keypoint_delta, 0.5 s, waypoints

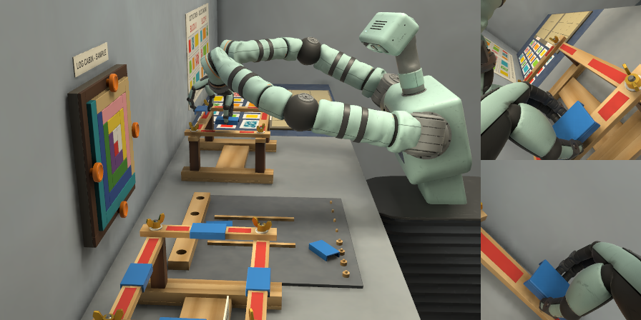R -125 435 1736, 0 100 0, -100 0 9, 32, tips 13 18 104, 17 63 105, 3 63 105. L -39 427 1580, 0 100 0, -12 0 -99, 32, tips 12 -15 104, 17 -60 105, 4 -60 105. Base. Camera 625, 0 33 94, 100 0 0

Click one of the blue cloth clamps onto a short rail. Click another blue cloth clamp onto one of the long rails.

R500514500487499501516499498t502523493i500483496m501492498 L500510500502501515499501486t502475494i500516496m500509497 B500500500
